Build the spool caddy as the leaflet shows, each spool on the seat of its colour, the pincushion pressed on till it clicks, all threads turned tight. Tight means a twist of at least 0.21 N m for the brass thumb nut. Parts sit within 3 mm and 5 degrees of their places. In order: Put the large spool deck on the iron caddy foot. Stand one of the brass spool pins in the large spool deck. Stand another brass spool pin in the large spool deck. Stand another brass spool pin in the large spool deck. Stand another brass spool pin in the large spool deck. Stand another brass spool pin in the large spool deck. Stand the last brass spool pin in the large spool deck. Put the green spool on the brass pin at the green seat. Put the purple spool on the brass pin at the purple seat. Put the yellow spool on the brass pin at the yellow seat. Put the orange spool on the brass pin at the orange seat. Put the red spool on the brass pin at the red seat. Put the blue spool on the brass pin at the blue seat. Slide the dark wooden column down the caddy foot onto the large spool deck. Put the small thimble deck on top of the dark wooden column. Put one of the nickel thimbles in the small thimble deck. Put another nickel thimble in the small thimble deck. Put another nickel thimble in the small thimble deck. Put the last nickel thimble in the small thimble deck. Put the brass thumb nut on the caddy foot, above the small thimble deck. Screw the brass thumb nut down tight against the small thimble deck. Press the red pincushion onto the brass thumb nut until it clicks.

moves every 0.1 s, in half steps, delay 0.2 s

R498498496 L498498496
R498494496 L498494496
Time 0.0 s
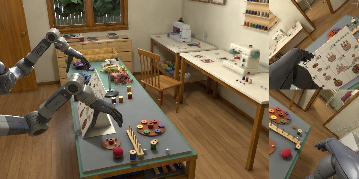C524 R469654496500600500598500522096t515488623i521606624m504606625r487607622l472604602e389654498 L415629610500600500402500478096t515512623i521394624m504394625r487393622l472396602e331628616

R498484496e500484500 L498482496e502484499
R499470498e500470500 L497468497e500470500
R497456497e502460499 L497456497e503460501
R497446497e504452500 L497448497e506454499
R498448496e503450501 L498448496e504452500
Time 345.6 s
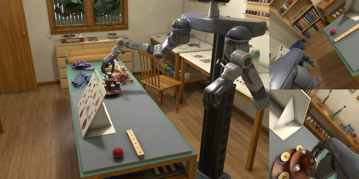C524 R449668710499600501410500456036t515521624i523572625m506573626r490540566l479540559e546635731 L585638506500600500593500536019t515477624i515430625m507457574r490460566l479461559e656644535

hold
Rt500502500i500498500m500497500
R502502499t500505500i501495500m500495500
R504504498m500495500
R505504498t500504500i500495500m500495500
R504502498t500501500i500495500m500495500
R502502499t500498500i500495500m500495500
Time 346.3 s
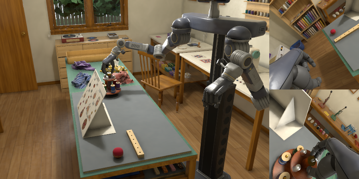C524 R449669710499600500410500456028t515525624i524568625m506568626r490540566l478539559e546636730 L586638506500600500593500536019t515477624i515430625m507457574r490460566l479461559e656644535

R503502501500504500500i500501500m500494500
R503502501500514500500t500504499i499498499m500498499
R503500503500524500500t502520495i498490497m500492496r500500498l501501498e508502503
R505498502500532500500t503534488i498483494m500485492r500500497
R503498503500536500500l501501497
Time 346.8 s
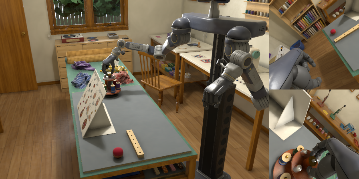C524 R449670709500600500407500462024t515525624i524565625m506563626r490540566l478539559e548637730 L585638506500600500593500536019t515477624i515430625m507457574r490460566l479461560e656644535

R503498501500536500500t505528490i497485495m499485493r500500497
R503498501500536500500t507531488i496484495m498483492r500500497l500500498
R503498503500536500500t509535485i496482494m498481491l500500498
R503498503500536500500t510537484i497481493m499480490r500500497l500500498e496504495
R503498503500536500500t511537483l500501498
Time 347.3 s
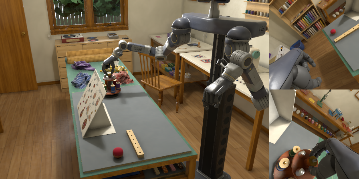C524 R449670709500600500400500495021t511528624i524563625m506564625r490540561l479540556e549639729 L586638506500600500593500536019t515477624i515430625m507457574r490460566l479461559e656644535

R503498503500538500500r500501497l500501498
R503498503500538500500
R505498502500536500500t515536483m495478489r500501498l500501498
R505498502502536499500
R505498502502536499500e478496490
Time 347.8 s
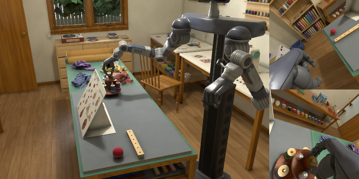C524 R449670710499600500404499528020t509529623i525562625m510564625r490541558l478541553e547641726 L586638506500600500593500536019t515477624i515430625m507457574r490460566l479461560e656644535

R503498501500524500500t516536483i495481492r499501499
R502498499500510500500
Rt518536483i495480492m498481491l500500499
hold
hold
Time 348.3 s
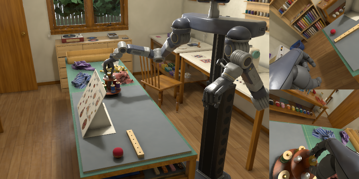C524 R449670710499600501412499547019t509529623i525563625m508562625r490542557l478542551e544641725 L586638506500600500593500536019t515477624i515430625m507457574r490460566l479461560e656644535

hold
Rt517537482m496481490r500501499
Rt511524492i497487496m497488495
R503498497499500498500t502504499i499498499m499498499r500499500
Rt499499500i500501500m501501500r500499501
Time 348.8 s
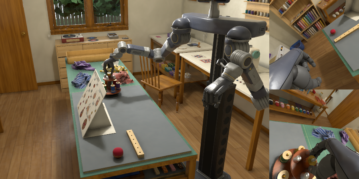C524 R449670710499600501412499547019t512528623i525563625m508562625r490543556l478542551e544641725 L586638506500600500593500536019t515477624i515430625m507457574r490460566l479461559e656644535

R501498497t500498500i500502500m501503500
R503496497t501497500i500503500m501503500
R503492497t502495500i500506500m501506500r500500501l500499501
Rt503495501i499506500m499507500r500499504l500499503
Rt503498501i499503500m499506500
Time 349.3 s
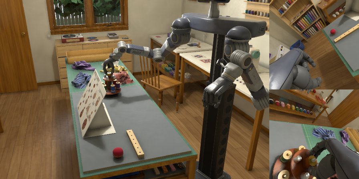C524 R450670710500600500412500547027t511525624i525567626m509566625r490542557l478542551e543641725 L586638506500600500593500536019t515477624i515430625m507457574r490460566l479461559e656644535

R503498501500502500500m497502500r500499507l501499506
Rl501500504
Rt501501500r500500504
Rr500500502l500500502
Rt500504500i500496500m500498500l501499503
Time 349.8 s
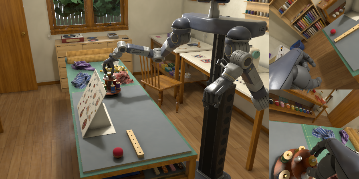C524 R449669709500600500412500548034t514522625i524571626m507572625r490540564l478540557e543641725 L586638506500600500593500536019t515477624i515430625m507457574r490460566l479461559e656644535

Rt500506500i500494500m500495500r500500501
R504502498i500494500
Rt500505500i500494500m500495500
R502502499t500500499i499499500m500495500
R502502499t501505499i499496499m500498500
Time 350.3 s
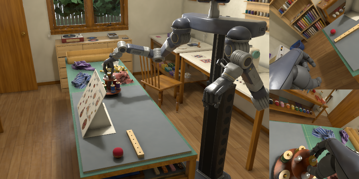C524 R450669709500600500412500548024t515527625i525566626m506567625r490540566l479539560e543641725 L586638506500600500593500536019t515477624i515430625m507457574r490460566l479461559e656644535

R504504498500504500500t502521493i498489496m500492496r500500498l500500498
R504504498500512500500t504535486i497482493m499486493r500500497
R504502500498520501500t505539482i497479492m499482492l500500497
R503502501498528501500r500500497l501500497
R503502501500530500500m500482492r500500497
R503502503500532500500t508537483l501501498
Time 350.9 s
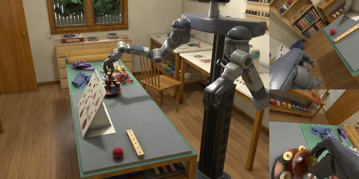C524 R450670709500600500418500558020t513530624i524565625m506565625r490540563l479539557e541642723 L586638506500600500593500536019t515477624i515430625m507457574r490460566l479461559e656644535

R503502503500532500500t510537483m499481491r500500497l500500498e475492489
R505502502499532498500
R505502502499532498500t513537483r500501497l500500498
R506502504502522499500
Rt517536483m498479490r500501498l500501498
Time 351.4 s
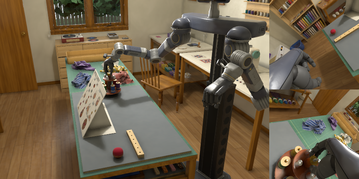C524 R449670709499600500440500580019t507531623i525563625m507567625r490540559l479540554e535641719 L585638506500600500593500536019t515477624i515430625m507457574r490460566l479461559e656645535

R506500504499504498500
Rt518536483r500501498
Rt519537482l500501499
R506500504500490500500
R506500504500474500500t520537482r499502499l500501499
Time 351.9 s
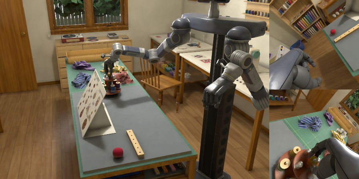C524 R449670709499600500442499582019t507531623i526563625m507567625r490542557l478541552e534640719 L586638506500600500593500536019t515477624i515430625m507457574r490460566l479461560e656645535

R506500504499466498500
R504502505499464498500i495480492
R503502503500464500500e524498520
R503502501500464500500
R501502502500464500500i495478491m499482491
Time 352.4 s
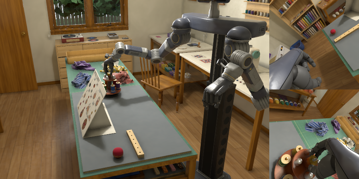C524 R450670709500600500422500563020t514530624i526564625m506565624r490543556l478542551e541641723 L586638506500600500593500536019t515477624i515430625m507457574r490460566l479461559e656645535

R500502500500462500500
R501500497500462500500m500484492
R501500497500462500500t506538482m500485493
R500500496498462501500
R499500494498460501500t501537483i496476491e511490515
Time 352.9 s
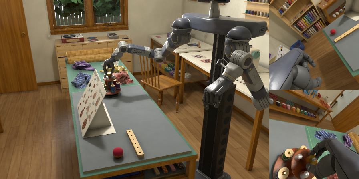C524 R450670710500600501405500532019t523530624i524566625m505563624r490543556l478542551e547641727 L586638506500600500593500536019t515477624i515430625m507457574r490460566l479461559e656644535

R499500494500460500500t499536483m501488494
R500500491500460500500t496536483
R500500491498460501500
R501500488498458501500t491536483m501491495
R501500488500442500500t489536483
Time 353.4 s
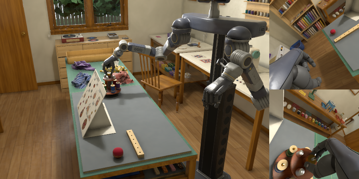C524 R450670711500600501400500497017t529531623i522567626m505559623r490543556l478542551e549638730 L585638506500600500593500536019t515477624i515430625m507457574r490460566l479461560e656644535

R503500488500420500500
R503500488499404498500t488536483
R502502490499400498500e440456494
R501502493498416501500i498477491m500486493e440458490
R500500496498438501500
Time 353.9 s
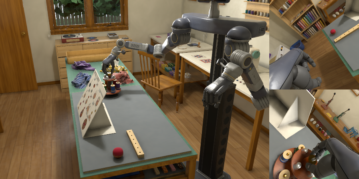C524 R449670710501600501424501435020t517529624i523566625m505564624r490543556l478542551e540631730 L586638506500600500593500536019t515477624i515430625m507457574r490460566l479461560e656644535

R498500496498464501500t504538483i498481493m500484493
hold
hold
hold
R499500498500498500500t504524492i498489497m499490496
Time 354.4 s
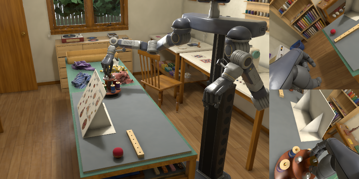C524 R450670709500600500454500411020t510529624i524563625m506564624r490543556l478542551e534627728 L586638506500600500593500536019t515477624i515430625m507457574r490460566l479461559e656644535

Rt501504499i500498499m500498499
Rt500499500i500501500m500501500
Rt500498500i500503500m500503500
R500498500501502502500t500498499i500505500m500504500
R500494500t501495499i500507500m500507500r500499501l500499501
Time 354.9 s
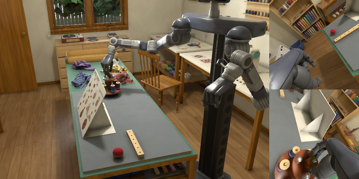C524 R449670709500600500455500411025t510525624i524564625m506566624r490543556l478542551e533626728 L586638506500600500593500536019t515477624i515430625m507457574r490460566l479461560e656644535

R503480501t503490500i500510501m500510501r500499502
R503466501t504491501m500507501r500498506l501498505
R503460501t504496501i499506500m500504501r500499504l501499504
R504464500r500498507l501499506
R504478500t501502500
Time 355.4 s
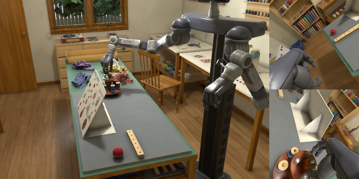C524 R449665709500600500454500411045t513515624i524574626m506576625r490542559l478540554e533625729 L586638506500600500593500536019t515477624i515430625m507457574r490460566l479461560e656644535

Rr500499505l501499504
Rr500500502l500500502
hold
hold
R503498501t516506501i501511500m500505501r500500501
Rt541528493i502533496m500521503r500500517l501499506
